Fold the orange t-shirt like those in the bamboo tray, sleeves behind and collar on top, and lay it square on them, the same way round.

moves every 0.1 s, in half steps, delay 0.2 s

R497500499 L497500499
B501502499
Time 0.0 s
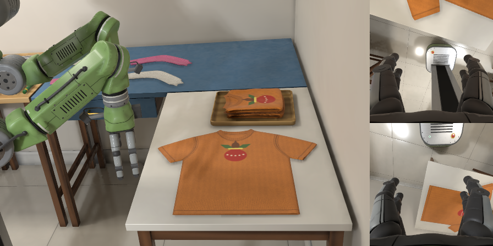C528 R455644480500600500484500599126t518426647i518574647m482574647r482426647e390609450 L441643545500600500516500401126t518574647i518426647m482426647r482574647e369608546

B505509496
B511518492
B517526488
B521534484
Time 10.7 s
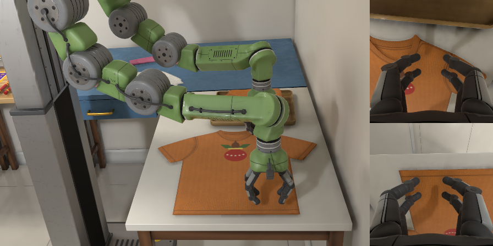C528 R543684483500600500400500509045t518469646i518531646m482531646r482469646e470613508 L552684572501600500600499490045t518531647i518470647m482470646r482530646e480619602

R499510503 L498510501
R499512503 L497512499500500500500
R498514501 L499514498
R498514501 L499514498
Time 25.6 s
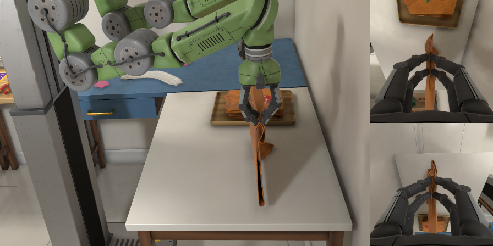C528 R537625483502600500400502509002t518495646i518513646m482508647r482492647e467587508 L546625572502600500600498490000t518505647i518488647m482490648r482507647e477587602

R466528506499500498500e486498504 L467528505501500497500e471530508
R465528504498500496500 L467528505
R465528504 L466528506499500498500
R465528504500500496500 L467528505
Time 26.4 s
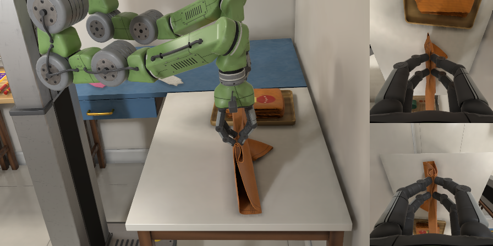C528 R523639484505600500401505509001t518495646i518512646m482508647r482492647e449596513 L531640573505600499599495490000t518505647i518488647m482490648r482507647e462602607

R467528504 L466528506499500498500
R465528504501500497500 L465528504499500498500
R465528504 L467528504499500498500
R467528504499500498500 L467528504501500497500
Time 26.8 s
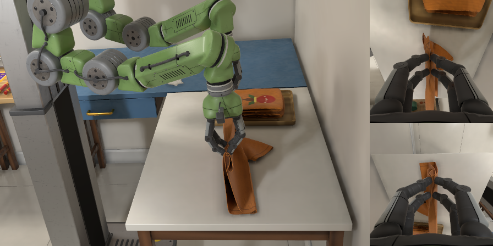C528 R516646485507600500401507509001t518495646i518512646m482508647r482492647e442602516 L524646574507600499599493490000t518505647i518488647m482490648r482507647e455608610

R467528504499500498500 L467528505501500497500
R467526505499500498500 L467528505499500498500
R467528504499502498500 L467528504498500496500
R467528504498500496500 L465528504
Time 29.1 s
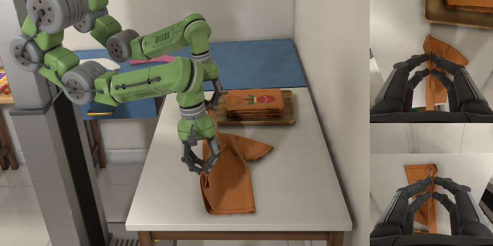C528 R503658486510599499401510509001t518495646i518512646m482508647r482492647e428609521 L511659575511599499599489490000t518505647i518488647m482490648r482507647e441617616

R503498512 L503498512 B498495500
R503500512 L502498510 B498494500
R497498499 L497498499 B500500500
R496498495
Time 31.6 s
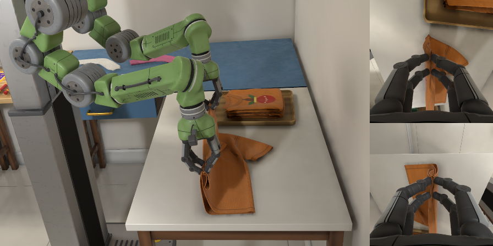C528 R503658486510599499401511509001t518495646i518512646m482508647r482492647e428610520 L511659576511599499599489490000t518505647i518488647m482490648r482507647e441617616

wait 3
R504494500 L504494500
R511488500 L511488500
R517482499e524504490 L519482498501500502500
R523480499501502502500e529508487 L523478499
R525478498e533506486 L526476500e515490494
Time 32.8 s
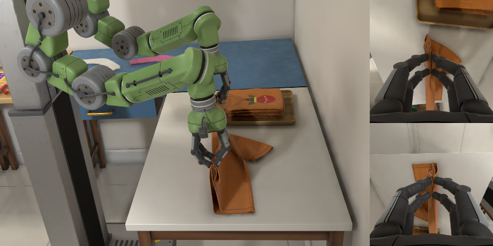C528 R510653486509600500401509510001t518495646i518512646m482508647r482492647e436611517 L518653575509600499599491490000t518505647i518488647m482490648r482507647e448613612

R500496500
hold
hold
hold
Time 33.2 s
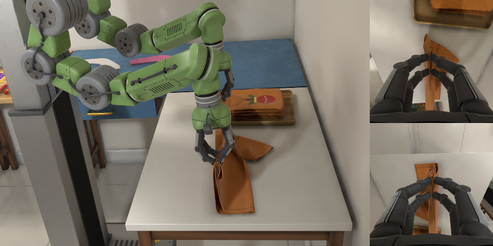C528 R511651485509600499401509510001t518495646i518512646m482508647r482492647e438611516 L520651575509600500599491490000t518505647i518488647m482490648r482507647e450611611

hold
L501500502
R500498500 L500500500
hold
hold
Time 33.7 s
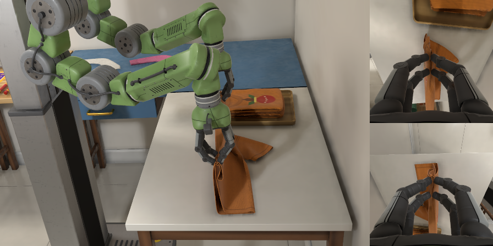C528 R512651485509600499401509510001t518495646i518512646m482508647r482492647e438611516 L520651575509600500599491490000t518505647i518488647m482490648r482507647e450611611

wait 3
R499500503 L500500504
R500500504 L501500506 B499498500
R501498508 L502498510 B499496500
R502498510 L503498512 B498494500
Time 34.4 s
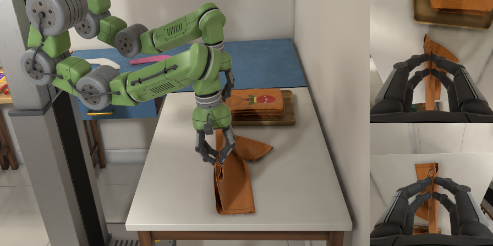C528 R512652486509600499401509510001t518495646i518512646m482508647r482492647e438611516 L520652575509600500599491490000t518505647i518488647m482490648r482507647e450611611

R504498514 L503498512 B498492500
R505498517 L505498515 B497491500
R506498519 L507498521 B497490500
R508500523 L509500525 B496488500
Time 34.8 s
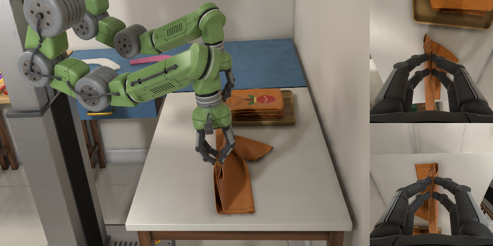C528 R512651486509600499401509509001t518495646i518512646m482508647r482492647e437611513 L520651575509600499599491490000t518505647i518488647m482490648r482507647e449611609

R509498525 L509500525 B496487500
R509498525 L509498525 B495487500
R509498526 L508498529 B495486500
R511498530 L509500531 B495485500
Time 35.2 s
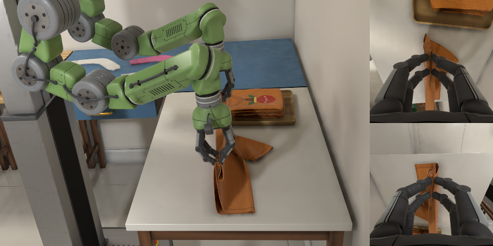C528 R512651485509600499401509510001t518495646i518512646m482508647r482492647e436611510 L520652575509600499599491490000t518505647i518488647m482490648r482507647e447611606

R511498530 L511498530 B496485500
R510500528 L513498529 B496485500
R510500528 L513500529 B495485500
R510498528 L510500528 B495485500
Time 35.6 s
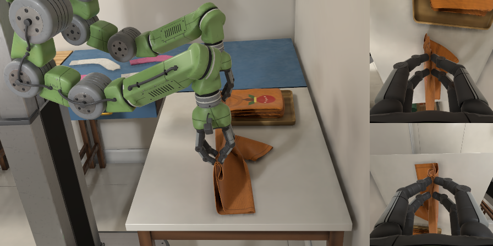C528 R512651485509600499401509510001t518495646i518512646m482508647r482492647e435612504 L520651575509600499599491490000t518505647i518488647m482490648r482507647e445611600

R507496527 L507498527 B495486500
R507498525 L507498525 B496487500
R509500525 L507498525 B496488500
R508498523 L508498523 B497489500
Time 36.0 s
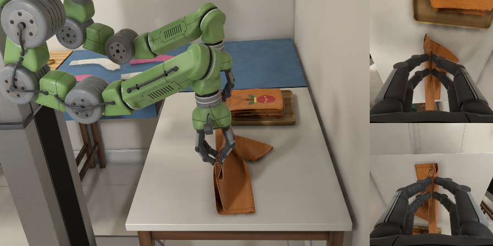C528 R511651485509600499401509510001t518495646i518512646m482508647r482492647e433612499 L520651575509600499599491490000t518505647i518488647m482490648r482507647e443611595

R506498519 L507500521 B497490500
R505498515 L505500515 B497492500
R504498514 L504498514 B498493500
R502498510 L502498510 B499495500
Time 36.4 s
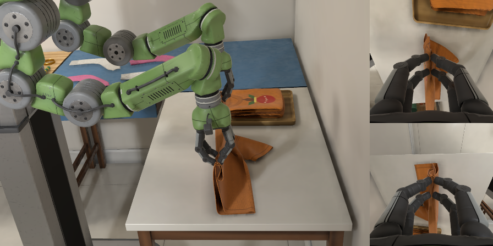C528 R512651485509600499401509510001t518495646i518512646m482508647r482492647e433612496 L520652575509600499599491490000t518505647i518488647m482490648r482507647e442610592

R501498506 L501498506 B499497500
L500500504
hold
hold
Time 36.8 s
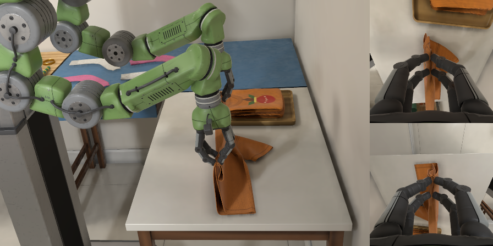C528 R512651485509600499401509510001t518495646i518512646m482508647r482492647e433612495 L520651574509600500599491490000t518505647i518488647m482490648r482507647e442610591

hold
hold
hold
hold
hold
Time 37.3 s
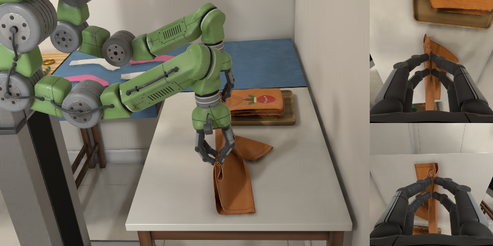C528 R512651485509600499401509510001t518495646i518512646m482508647r482492647e433612495 L520652575509600499599491490000t518505647i518488647m482490648r482507647e442610591

hold
R492502501 L492502501
R486506502 L486506502
R479510502499500498500 L479510502499500498500
R473514503 L473514503
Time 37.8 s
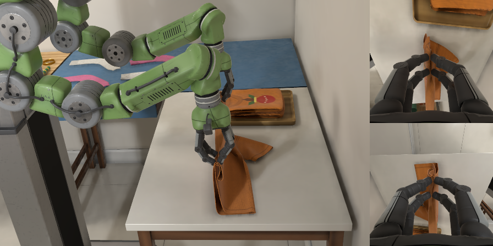C528 R511652485509600499401509510001t518495646i518512646m482508647r482492647e432612495 L520652575509600500599491490000t518505647i518488647m482490648r482507647e441611591

R469516503500500496500 L469516503500500496500
R466518502 L467518504e460508509
R464520503499500498500 L465520504501500497500
R467520504499500498500 L467522504499500498500
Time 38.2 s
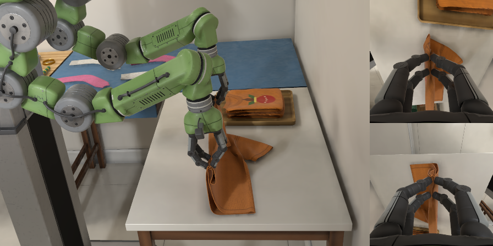C528 R505655486511599499401511509001t518495647i518512646m482508646r482492647e424616496 L514656575511599499599489490000t518505647i518488647m482490648r482507647e433614592

R467524504499500498500 L467524504499500498500
R469522503501500497500 L467520504500500496500
R466522502500500496500 L467522504
R466522502 L467522504498500496500
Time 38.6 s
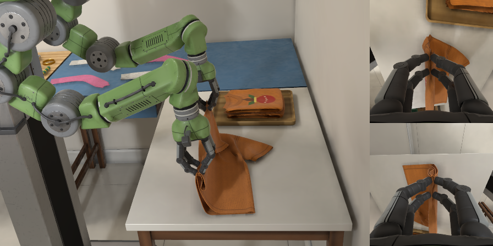C528 R498660487513599498401513509001t518495647i518512646m482508646r482492647e415619497 L507660576513599499599487490000t518505647i518488647m482490648r482507647e424617594

R467524504498500496500 L467524504498500496500
R469524503498500496500e459502505 L469524505500500496500
R469524503500500496500 L471524504
R470524502 L469524503500500496500
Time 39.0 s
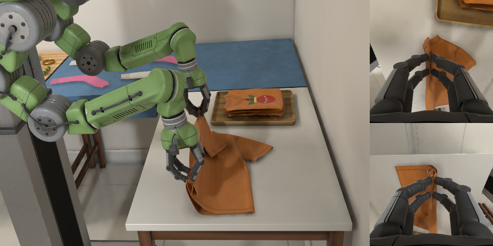C528 R492665487516599498402516509001t518495647i518512646m482508646r482492647e408621498 L501665576516599499598484490000t518505647i518488647m482490648r482507648e417619596

R470526502498500496500 L469526503
R470524502500500496500 L469524505500500496500
R469524503500500496500 L469524503498500496500
R469524503 L469526503498500496500
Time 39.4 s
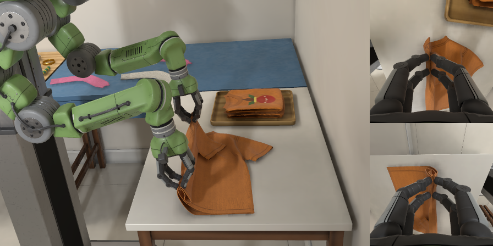C528 R485671488519598498402519509001t518495647i518512646m482508646r482492647e397623499 L494671577519598499598481490000t518505647i518488647m482490648r482507648e407621599

R469524503498500496500 L469526503500500496500
R469524503500500496500 L469522505500500496500
R469522503500500496500 L469522503
R469522503 L469522503500500496500
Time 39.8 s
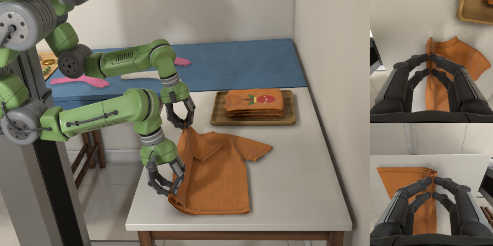C528 R478677488522598498403522509001t518494647i518512646m482508646r482492647e388623500 L487677578522597498597478490000t518505647i518488647m482491648r482507648e399621602

R467522504499502498500 L467522504
R469520503498500496500 L467520504499500498500
R470518502498500496500 L471518504499500498500
R472516501501500497500 L475516502499500498500
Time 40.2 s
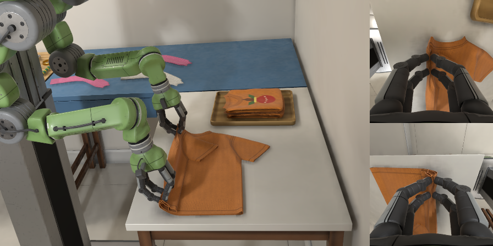C528 R471681489524597497403524509001t518494647i518512646m482508646r482492647e379622502 L480682578524597498596476490000t518505647i518488647m482491648r482507648e391621605

R478514501 L479514502499500498500
R486510502 L486510502
R492504501 L492504501
hold
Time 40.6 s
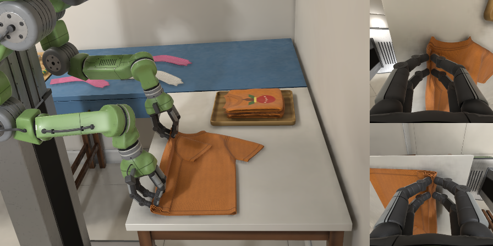C528 R466685490526597498404526509001t518494647i518512646m482508646r482492647e374621503 L475685579526597498596474490000t518505647i518488647m482491648r482507648e387620608

hold
hold
R501500497499500498500
hold
R500500500 L502500499
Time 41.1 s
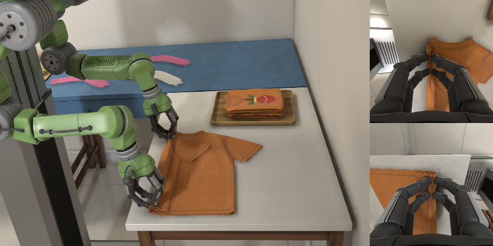C528 R465685490526597498404526509001t518494647i518512646m482508646r482492647e373621503 L474685579526597498596474490000t518505647i518488647m482491648r482507648e386620608

hold
hold
hold
R497502499t500520488i500470484m500471482r500530481 L498502501t500479487i500533481m500532480r500469480
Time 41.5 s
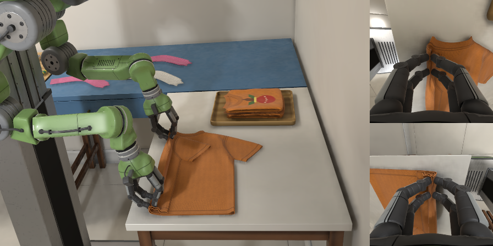C528 R465685490526596497404526509001t518494647i518512646m482508646r482492647e373621503 L474685579526597498596474490000t518505647i518488647m482491648r482507648e386620608

R494504501t500506495i500486493m500488492r500513491 L494504501t500495494i500516491m500514491r500488491
R492504501501500502500t500488499i500505499m500508499r500492498e496496500 L492504501t500513499i500494498m500493498r500510498e493508505
R491502500t500483500i500512501m500516501r500485500 L492502501t500520500i500486499m500484499r500518499e495512504
R491500500501500502500t500482501i500515502m500518502r500483501e497498503 L492500501501500502500t500520501i500482501m500482501r500520501e497508503
R492500501499500503500t500489501i500511502m500512502r500488502 L491500500t500512501i500487502m500487501r500514501
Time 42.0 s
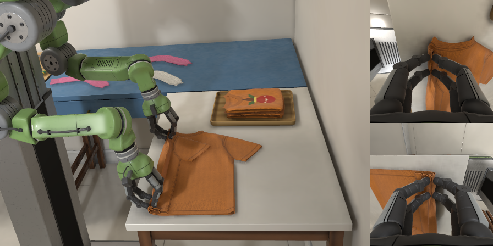C528 R464686490526597498404526509007t518488646i518512645m482510645r482490645e372620503 L473686579526597498596474491006t518511645i518489645m482489645r482510645e386620609

R492500501500500504500t500497500i500504500m500504500r500495500 L491500500502500504500t500503500i500495501m500495500r500505500
R492500501500500504500 L492500501501500506500t500499500
R491500500500500504500 L492498501i500501500m500501500r500499500
R491498500500500504500t500501500 L492498501500500504500
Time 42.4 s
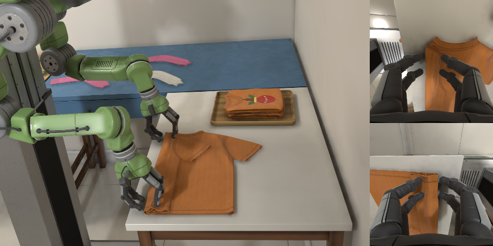C528 R462686490523597497403523509033t518475647i518524647m482524647r482476646e372620503 L471686579523597498597477490036t518526647i518474647m482474646r482526646e385621609

R494494501502500504500 L494494501500500504500
R496488502502500506500 L496490500501500506500
R498482501501500508500 L497482499501500506500
R502476499500500509500 L502474499501500508500
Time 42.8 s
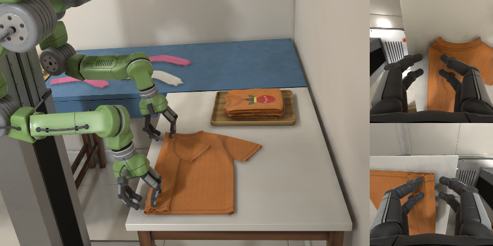C528 R460684490520598498402520509032t518476647i518524646m482524647r482476646e372619503 L469685580519598498598481490035t518526647i518475647m482475646r482525646e385621609

R506468499500500511500 L506468499503500512500
R511462500501500513500 L512464497501500513500
R519460498502500514500 L519460498502500514500
R527456497502500514500 L528456499502500514500e556512473
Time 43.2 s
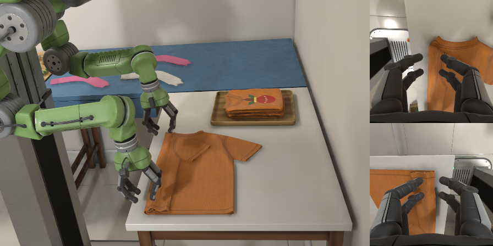C528 R461678490512599498401512509032t518476647i518524646m482524647r482476646e378619502 L470678579512599499599488490035t518526647i518475647m482475646r482525646e390620606

R541454495502500514500e578514488 L541454495502500514500
R553456497501500513500e588512486 L554456494501500513500e545500483
R564462496500500509500 L563460494501500508500
R566468495 L567468493
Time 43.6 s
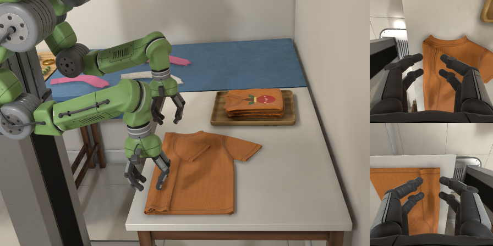C528 R469668489502600500400502509032t518476647i518524646m482524647r482476646e393620500 L478668579503600500599497490035t518525647i518475647m482475646r482525646e404620600

R567474493 L567476493
R565480494 L565482494
R557486495 L557486495
R544492496 L544490496
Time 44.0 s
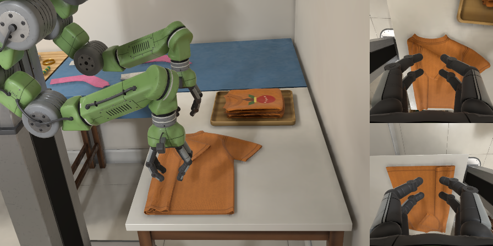C528 R482663488500600499400500509032t518476647i518524646m482524647r482476646e406618498 L491663577500600501599500490035t518525647i518475647m482475646r482525646e417618596

R523496499 L523494499
hold
hold
hold
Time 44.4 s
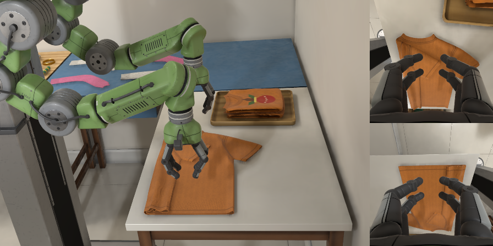C528 R491662487500600499400500509032t518476647i518524646m482524647r482476646e416617497 L500662577500600501599500490035t518525647i518475647m482475646r482525646e426617594

hold
hold
hold
R500500500
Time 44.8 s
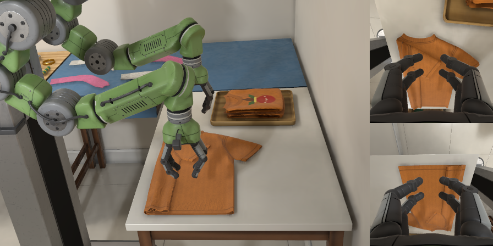C528 R490661487500600499400500509032t518476647i518524646m482524647r482476646e416617497 L499662577500600501600500490035t518525647i518475647m482475646r482525646e426617594

hold
R497498499
hold
hold
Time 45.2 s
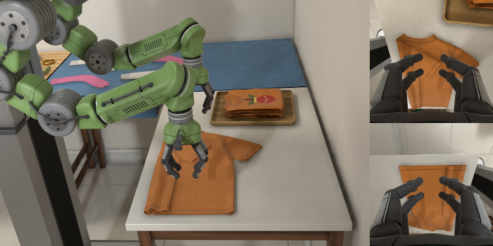C528 R491661487500600499400500509032t518476647i518524646m482524647r482476646e416617497 L499662577500600501600500490035t518525647i518475647m482475646r482525646e426617594

R504500500 L509498496
R513502499 L518500490
R521504498 L527502486
R527508497 L536502482
